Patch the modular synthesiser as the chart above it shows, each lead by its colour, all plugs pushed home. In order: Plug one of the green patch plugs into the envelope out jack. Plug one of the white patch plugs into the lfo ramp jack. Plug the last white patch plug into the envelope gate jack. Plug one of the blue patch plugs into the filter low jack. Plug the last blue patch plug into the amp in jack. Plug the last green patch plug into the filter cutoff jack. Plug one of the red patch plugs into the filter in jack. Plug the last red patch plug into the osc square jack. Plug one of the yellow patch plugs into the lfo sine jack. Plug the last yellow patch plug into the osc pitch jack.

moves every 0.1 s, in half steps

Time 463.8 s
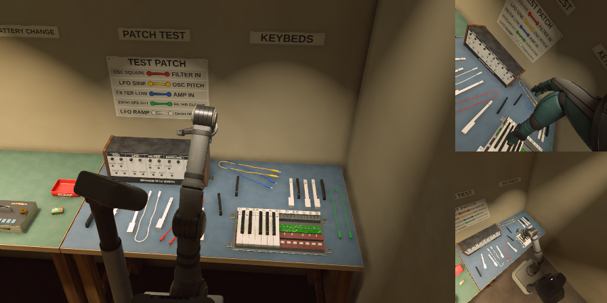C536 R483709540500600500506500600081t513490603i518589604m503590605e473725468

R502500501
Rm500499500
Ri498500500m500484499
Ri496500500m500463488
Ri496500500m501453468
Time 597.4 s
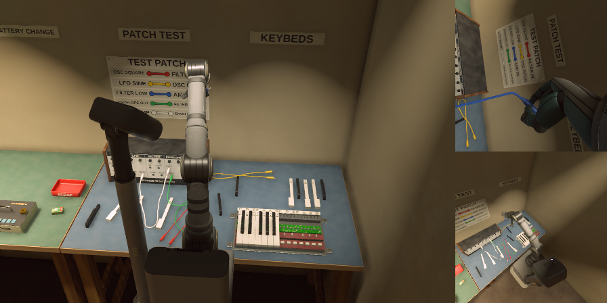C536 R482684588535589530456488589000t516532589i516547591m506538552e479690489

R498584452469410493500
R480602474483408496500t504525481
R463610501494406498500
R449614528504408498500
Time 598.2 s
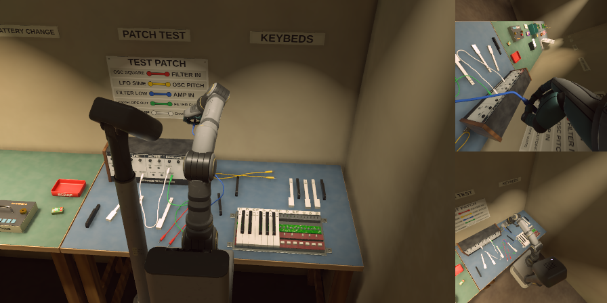C536 R469718590506589545401499515000t516532589i516547591m506538552e481691493

R453628555506478499500t502517488i504481485
R460630553t502514492i504484489
R464632551503494500500t502516490i504482487
R466636545t503519487i505480484
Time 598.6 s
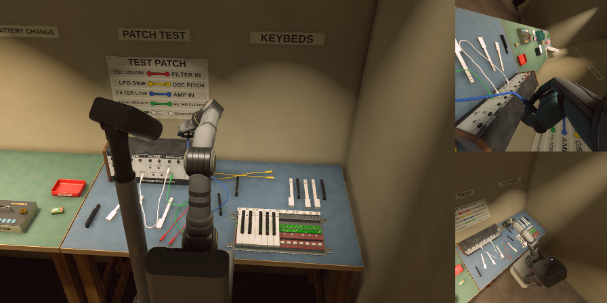C536 R461739599502588547400499505000t516531590i516547591m506538552e481693501

R470638540502498501500t503522484i506478481
R472640531502496501500t504524482i507477479
R474640523500494500500t504525480i507476477
R477642512496488499500t504525481
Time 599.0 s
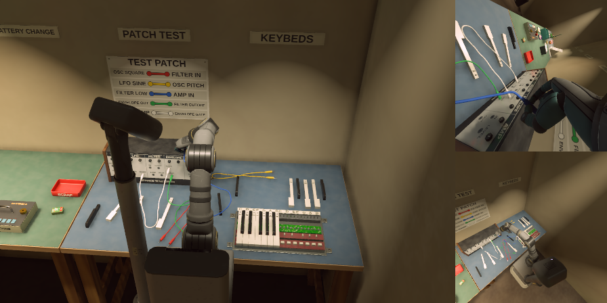C536 R456762605500588548400498503000t516532589i516547591m506538552e481697510

R477644502493482497500
R481644492488478496500
R483644486487476497500t503522484i506478481
R484642487487478497500t502519488i505481485m500501499
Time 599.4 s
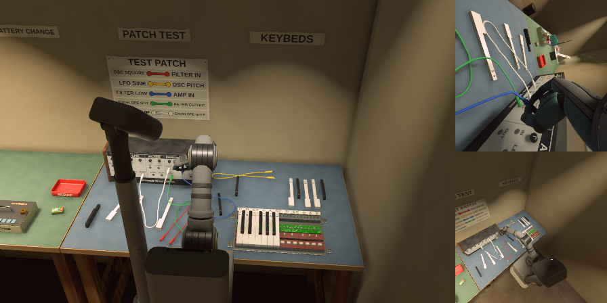C536 R452786604497590543400500492000t516532589i516547591m506538552e481705521

R486640491488482498500t502515491i504484488
R487622503494488498500t501511494i503487491
R490602510t501514492i503485489
R495574516t502517489i504482486m500499501e494550536
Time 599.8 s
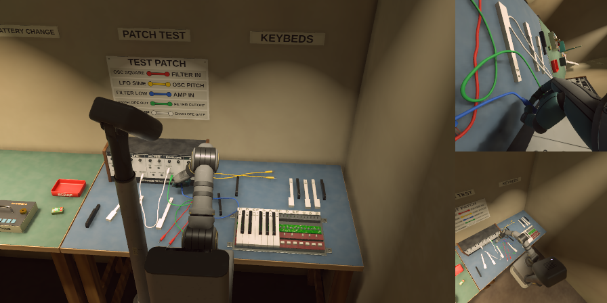C536 R450807604494592538401501483000t516531590i516547591m505539551e482716531

R496554517500500500500i504483486
R500538516t501513493i503486490
R500524513t501512494i503487491
R501514508
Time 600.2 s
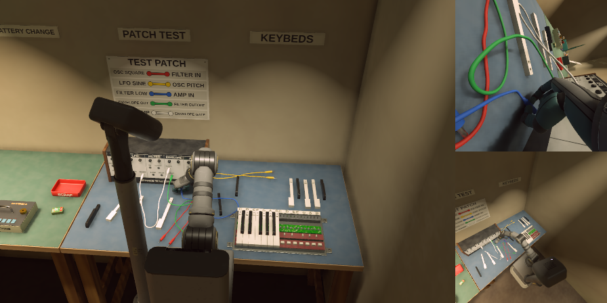C536 R449815607494593537401501483000t515531590i516547591m506538552e481722535

hold
Rt501514493i503486490
Rt502516491i504484488
Rt503519489i505481485
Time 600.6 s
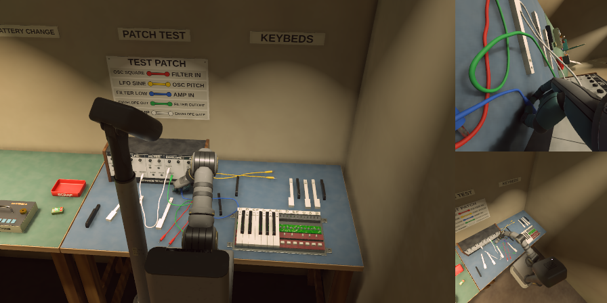C536 R449816607494592538401501483000t515531589i516547591m506538552e481723536

Rt503522486i505480482
R502500501t503523485i505479481
hold
hold
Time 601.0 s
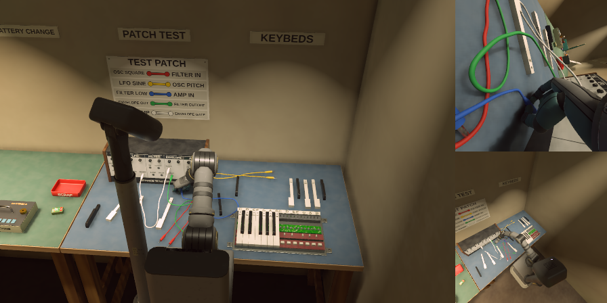C536 R449816607494592538401501483000t515531589i516547591m506538552e481723535

hold
hold
hold
hold
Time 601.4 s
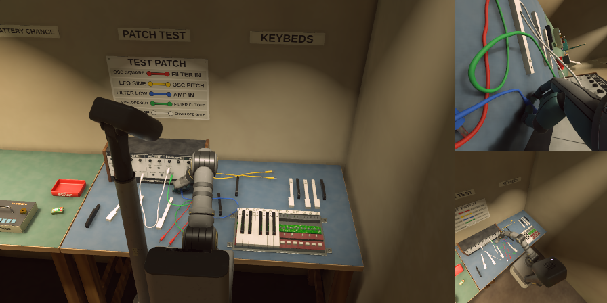C536 R449816607494592538401501483000t515531589i516547591m506538552e481723535

hold
Rt502516491i503483488
Rt501505498i501494497
Rt500499500i500501500
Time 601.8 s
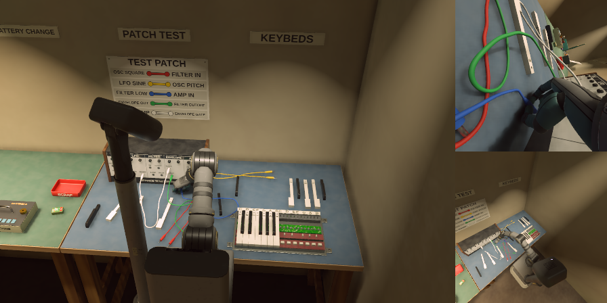C536 R449816607495592538401501483000t515531590i516547591m506538552e481722535

Rt500499500
R500500500t500498500i500502500
Ri500502500
Rt500494500i499508500m500499502
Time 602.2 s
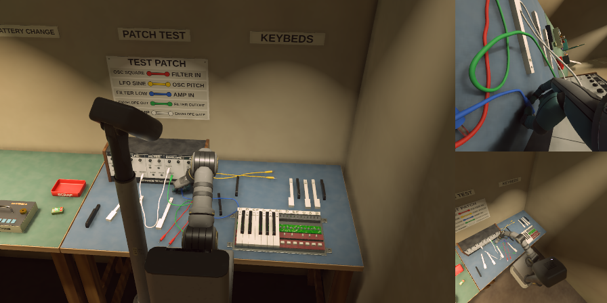C536 R449816607495592538401501483002t515528590i516548591m506538552e481723535

Rt499493500i498509500m500499505
Ri498508500m500499507
Rt500499500i499503500m500500507
Rt500501501i500500501m500500505
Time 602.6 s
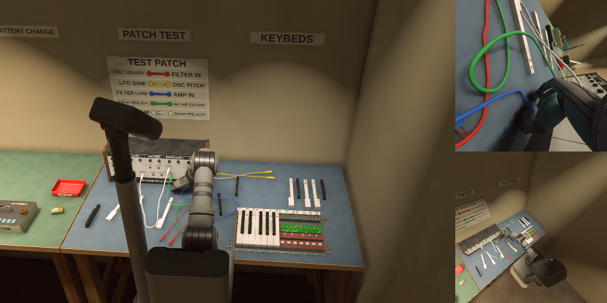C536 R449816607494592538401501483012t514522590i514558591m506536559e481722535

Ri500498501
R501494498m500500502
R502474491i500498500
R504448483497504500500
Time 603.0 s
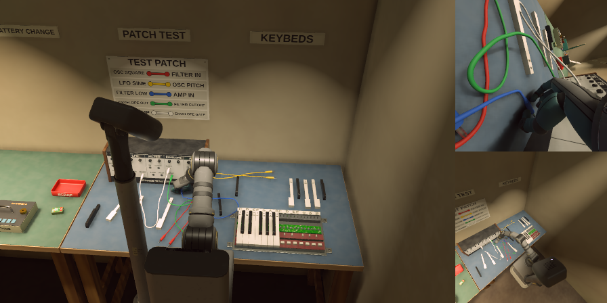C536 R449815607494592538401501483010t514523591i514556592m506536562e481722535

R507418469492524501500
R514402460482548503500
R524400458475568505500
R533406460471580510500
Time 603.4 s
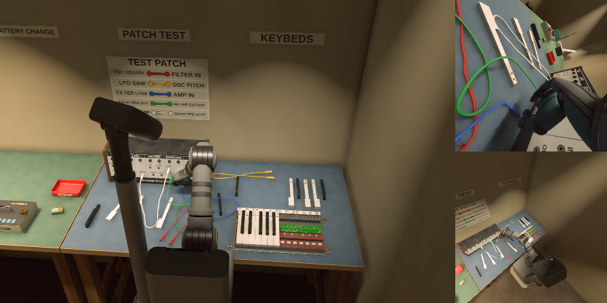C536 R451801601501595531400499504010t514524591i514555592m506536562e480709525

R538416466471584513500
R541422472473586517500
R541428474474586520500
R543432476477586522500
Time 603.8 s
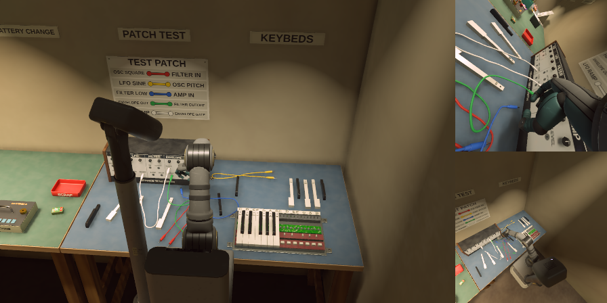C536 R458788595504599515414496550010t514524591i514555592m506536562e479699513

R543434476478586524500
R544436477481586526500
R548438482485586529500
R553442486486588530500
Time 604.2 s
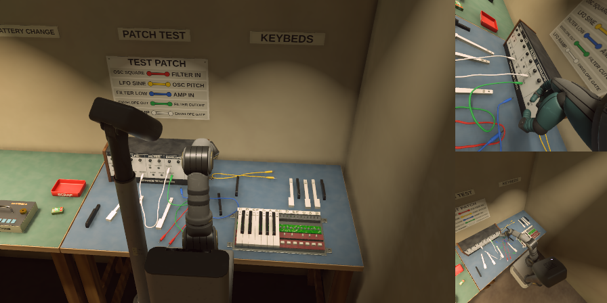C536 R464777591494600504449493585010t514524591i514555592m506536562e479693501

R558446493490588531500
R561450498492588532500
R566456507496586533500
R568464514499586533500
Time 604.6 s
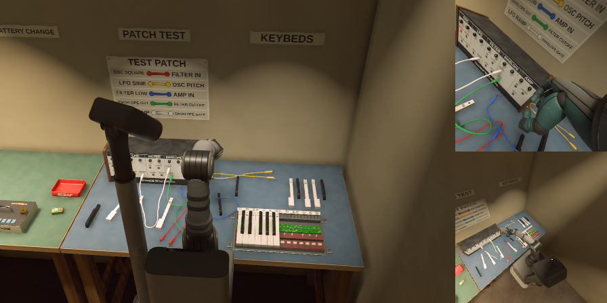C536 R472770590480598505491493599010t514524591i514555592m506536562e480691492

R570470521503586531500
R572476525506588531500
R574478529510586532500
R577480532513586531500
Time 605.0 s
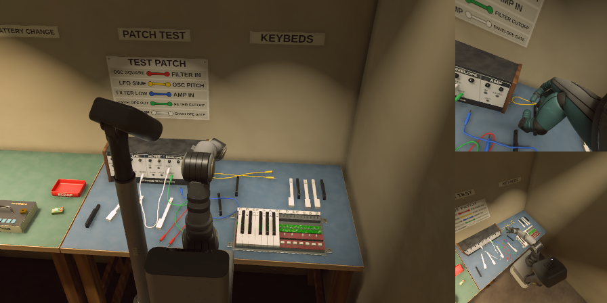C536 R485764595468592522545495589010t514524591i514555592m506536562e480690490

R578480535516584528500
R579482536518582525500e475506524
R576480536519576521500
R573480534519568518500
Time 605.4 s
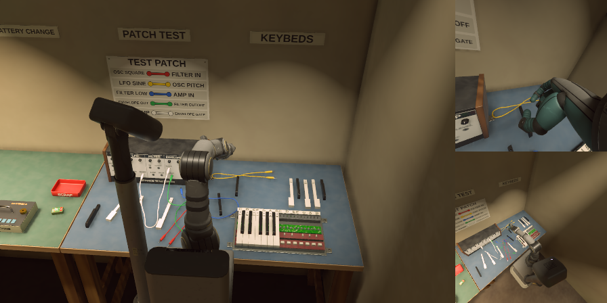C536 R497761601469584544580498559010t514524591i514555592m506536562e478691493

R563480530514552511500
R552484524509536508500
R533490516506520502500
hold
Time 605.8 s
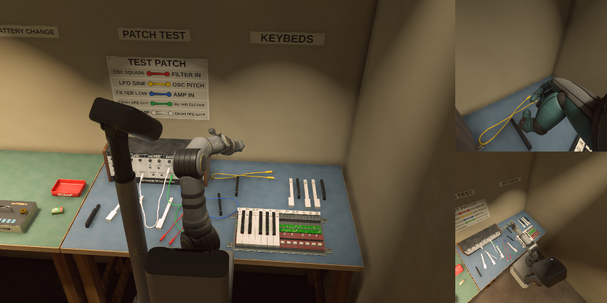C536 R506758605477579556592500538010t514524591i514555592m506536562e473693498

hold
hold
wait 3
R500502500
hold
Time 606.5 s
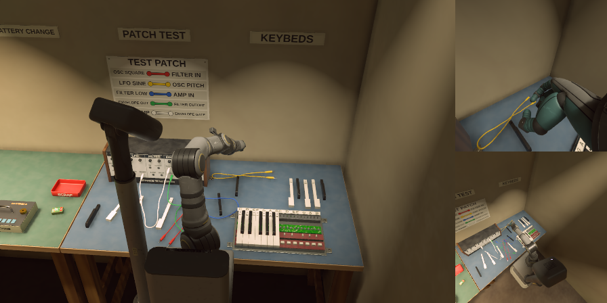C536 R507758606478579557593499537010t514524591i514555592m506536562e472693498

hold
hold
B500501500
B498507500
B496518500
